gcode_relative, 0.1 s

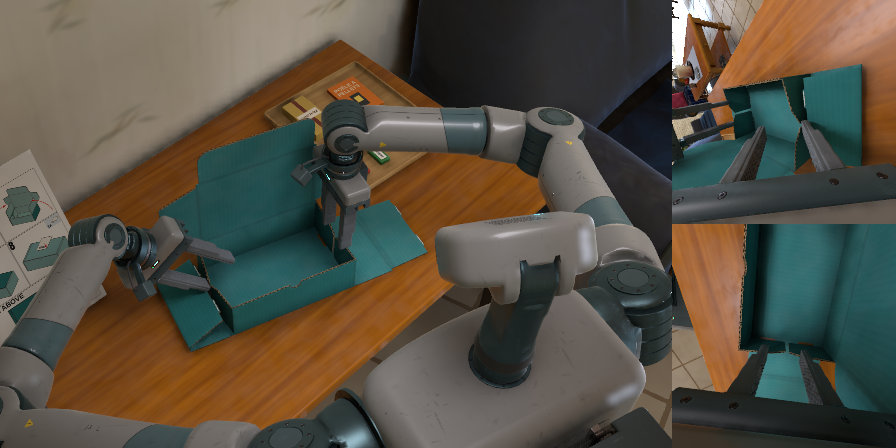R 606 -127 85, 0 0 -100, 100 -3 0, 52. L 620 110 89, -1 -70 -71, 1 71 -70, 58. Base. Camera -324 468 1420, 54 -34 -77, -49 -87 5

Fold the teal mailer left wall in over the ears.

T1 G91 G1 X0.0 Y0.0 Z0.0 A0.0 B0.0 C0.0 S52.9
T2 G91 G1 X0.2 Y2.6 Z7.4 A0.0 B0.0 C0.0 S58.1
